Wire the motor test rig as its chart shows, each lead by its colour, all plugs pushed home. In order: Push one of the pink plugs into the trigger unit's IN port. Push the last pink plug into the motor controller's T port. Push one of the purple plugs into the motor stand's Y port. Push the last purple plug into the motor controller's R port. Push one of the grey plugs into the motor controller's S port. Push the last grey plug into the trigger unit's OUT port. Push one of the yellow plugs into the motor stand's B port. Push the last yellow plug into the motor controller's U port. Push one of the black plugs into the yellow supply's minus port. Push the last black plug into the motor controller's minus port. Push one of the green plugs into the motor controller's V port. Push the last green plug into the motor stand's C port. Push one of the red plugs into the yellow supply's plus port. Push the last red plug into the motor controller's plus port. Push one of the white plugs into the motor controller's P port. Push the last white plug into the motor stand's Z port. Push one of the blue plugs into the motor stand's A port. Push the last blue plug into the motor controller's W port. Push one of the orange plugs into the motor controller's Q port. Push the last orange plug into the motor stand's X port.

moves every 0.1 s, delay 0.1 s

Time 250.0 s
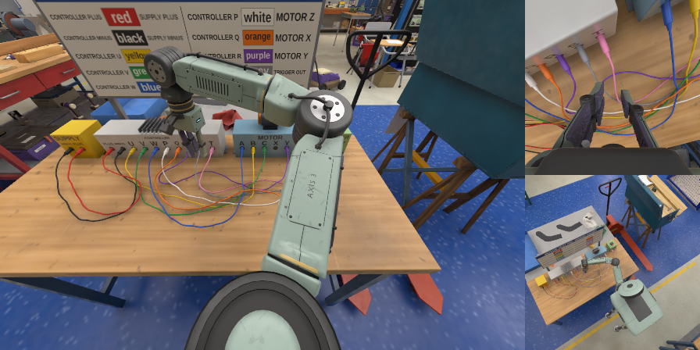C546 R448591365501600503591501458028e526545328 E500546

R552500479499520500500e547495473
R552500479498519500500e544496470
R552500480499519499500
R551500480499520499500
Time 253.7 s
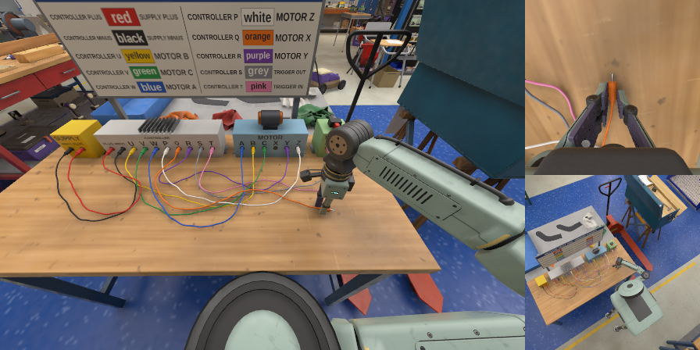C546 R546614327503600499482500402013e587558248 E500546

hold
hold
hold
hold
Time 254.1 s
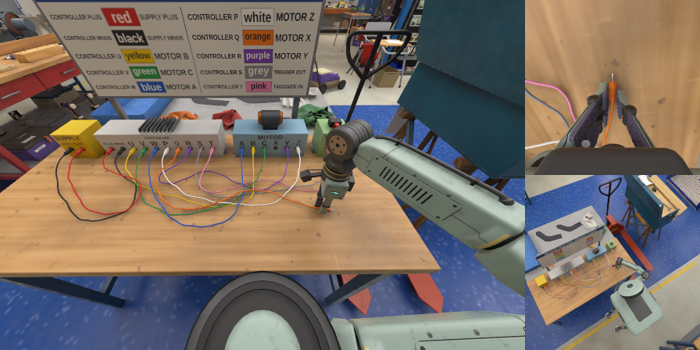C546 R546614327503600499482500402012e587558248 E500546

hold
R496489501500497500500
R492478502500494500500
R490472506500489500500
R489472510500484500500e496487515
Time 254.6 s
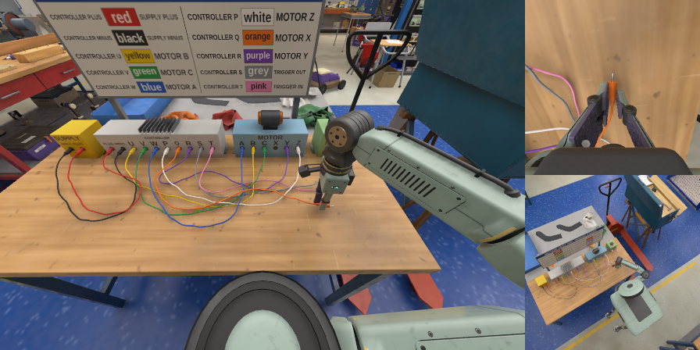C546 R543608328503600500488500401012e586556249 E500546

R490475513500482500500
R490479513500482500500
R491482515500481500500
R490484516500481500500
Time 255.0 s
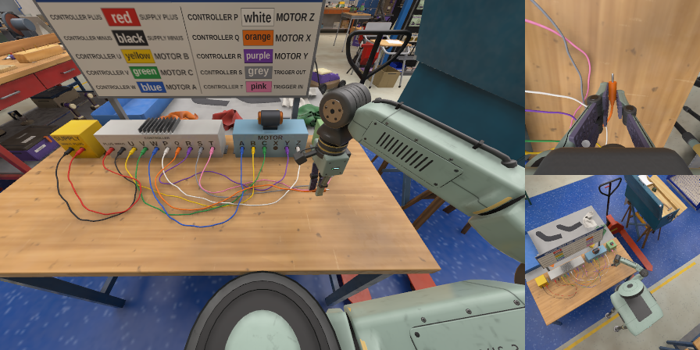C546 R539597333503600501516500401012e585552257 E500546

R490487517500481500500
R490489518500481500500
R489493519500481500500
R488495521500481500500e493498524
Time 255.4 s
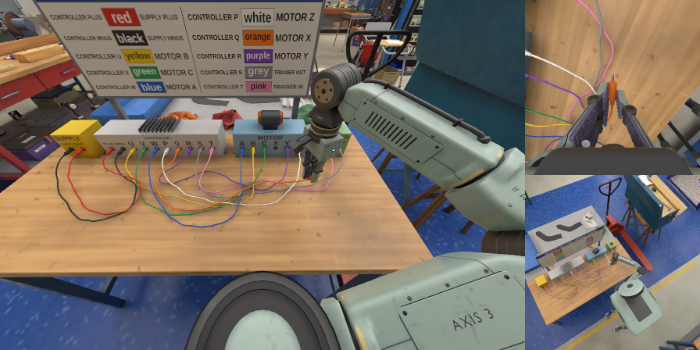C546 R535592341503600501544500410012e583552267 E500546

R488496521500482500500
R488497521501482500500
R488499522501481500500
R488500523500481500500e491501524
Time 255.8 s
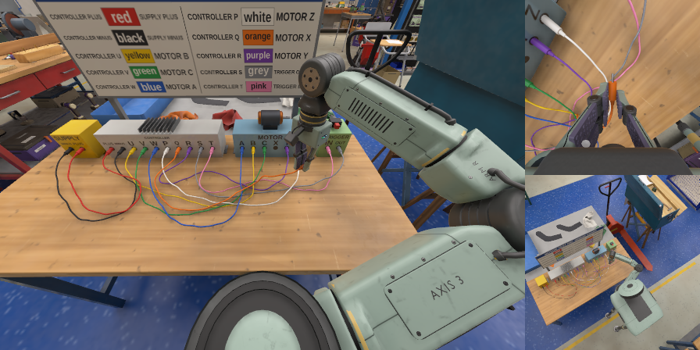C546 R529590350502600502567500426012e580552278 E500546

R487501523500481500500e488490520
R487501523501481500500e488488517
R488501522501481500500e489497519
R487502522501481500500
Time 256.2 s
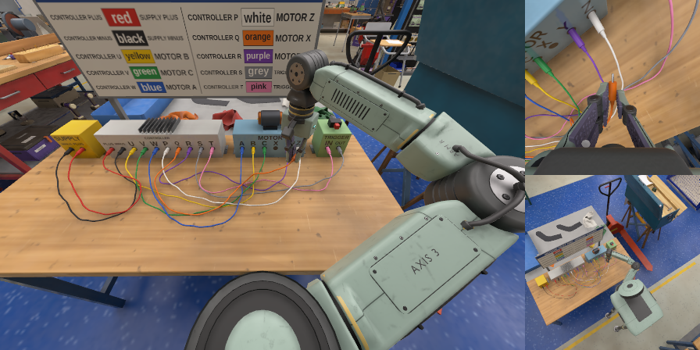C546 R524591361502600502586499449012e575550287 E500546

R486503521501481500500
R486505519500482500500
R486508518500481500500
R486511517501482500500
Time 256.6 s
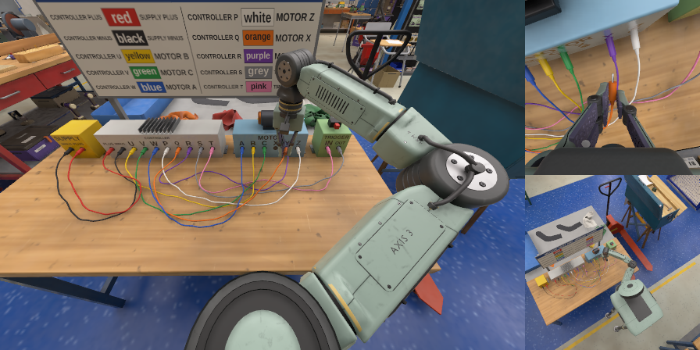C546 R518593370501600502597500476012e570552297 E500546

R486516514501484500500e492508514
R488520513500486500500e493508512
R493520510500491500500
R498517507
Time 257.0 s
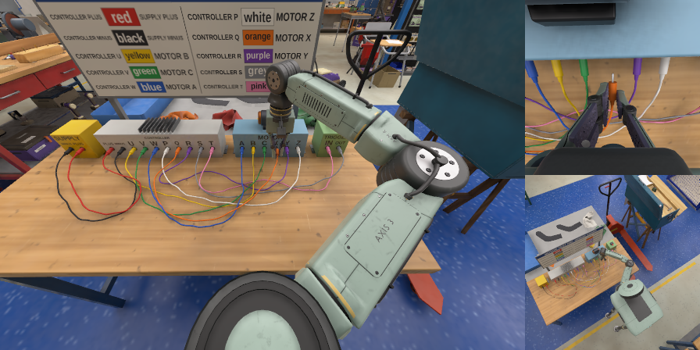C546 R512600376501600502600500499012e566556304 E500546

R500510503
R500503501
hold
hold
R500500506
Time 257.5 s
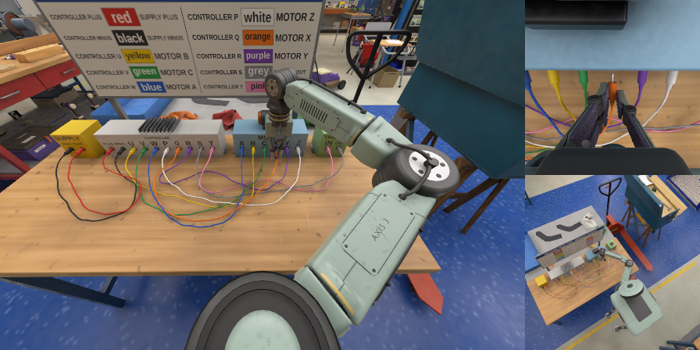C546 R512604377500600503600500500012e566559306 E500546

R500500511500499500500
R500500511
R500500509
R500500509
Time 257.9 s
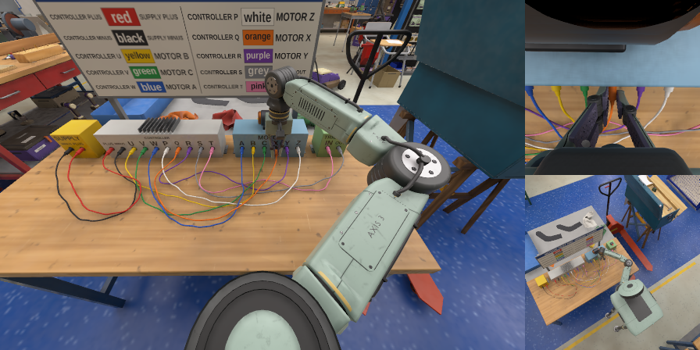C546 R512604381500600502600500501012e564559308 E500546

R500500511
R500500512
R500501511
R500501509
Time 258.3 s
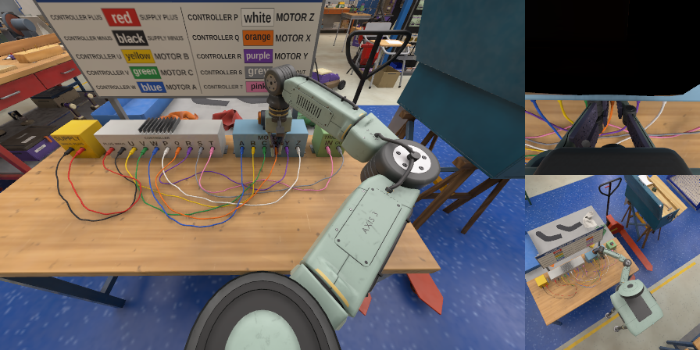C546 R512603384500600501600500501012e562560311 E500546

hold
R500500502
R500500498
R500500498
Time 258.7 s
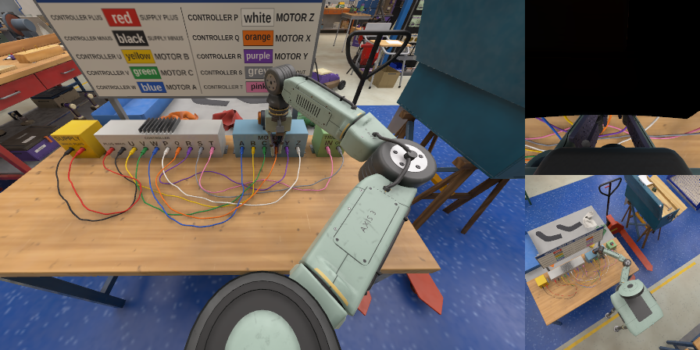C546 R512604385501600502600499501012e562560311 E500546

hold
hold
R500500498500500500516
hold
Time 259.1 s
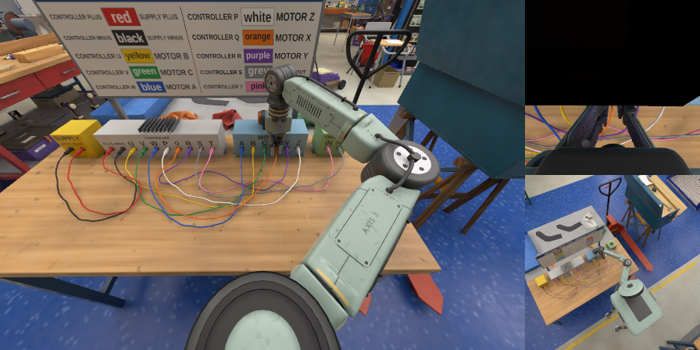C546 R512604384500600503600500501012e562560310 E500546

hold
hold
hold
hold
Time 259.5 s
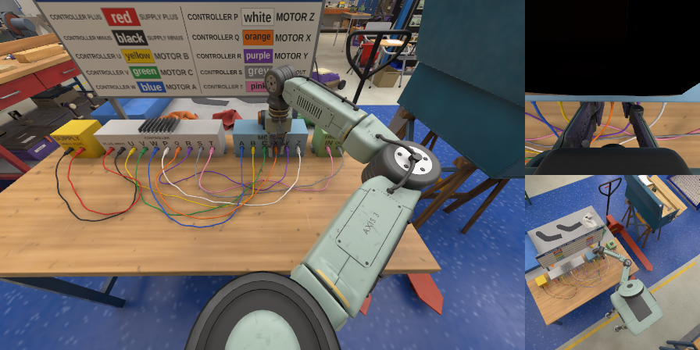C546 R512604384500600503600500501028e563560310 E500546

R500495499e500494498
R500487497e499490498
R500478492500500500505e501488495
R500472487e502486493
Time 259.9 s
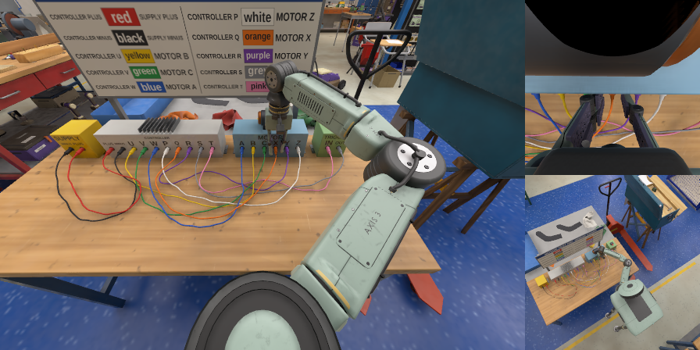C546 R512600383500600503600500501028e562558309 E500546

R500468480500500500517e504484489
R500467474e507484485
R500466470499500500519e507483483
R500466469e507483482
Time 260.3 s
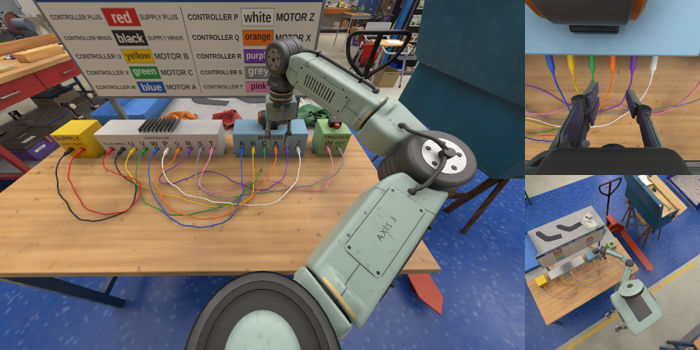C546 R512586373500600503600500501047e565551304 E500546

R500469470499500500518e506485483
R500472474e504487486
R500479480499500500506e502490490
R500485486e501493493
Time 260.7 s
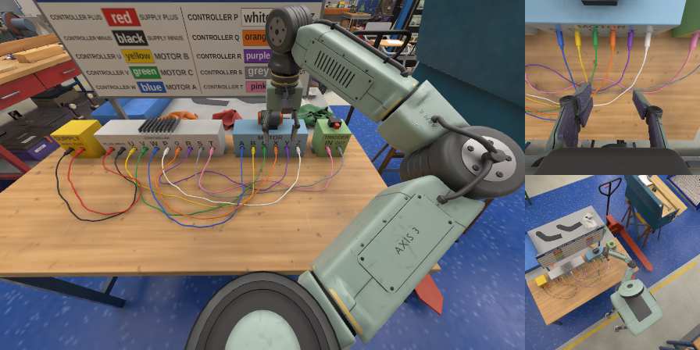C546 R512572361500600503600500501068e567544297 E500546

R500491492e501496496
hold
hold
hold
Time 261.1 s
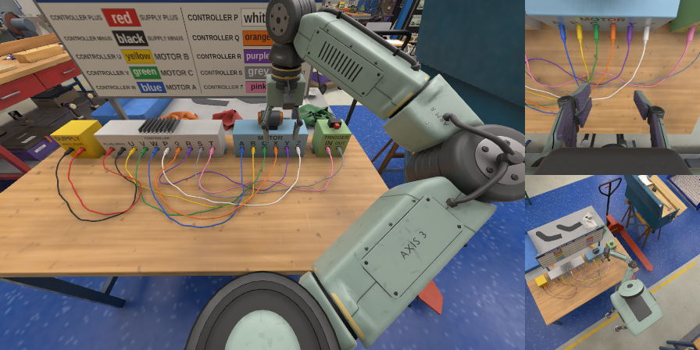C546 R512569358500600503600500501070e568542294 E500546

hold
hold
hold
hold
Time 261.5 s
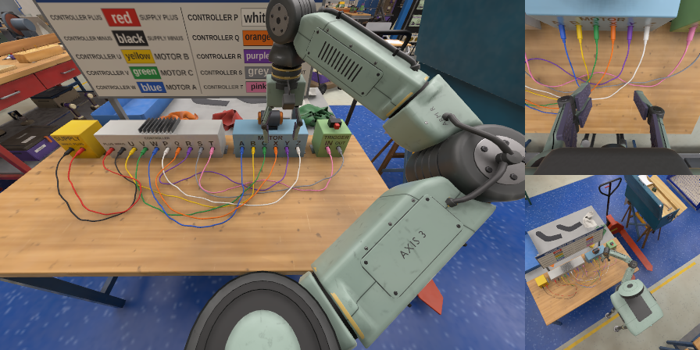C546 R512569358500600503600500501070e568542295 E500546

hold
hold
hold
hold
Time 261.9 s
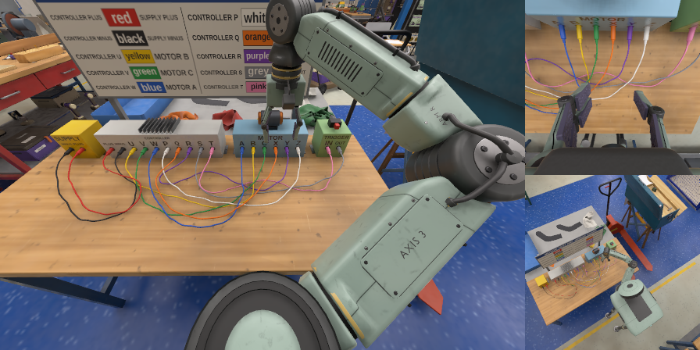C546 R512569358500600503600500501070e568542295 E500546

done
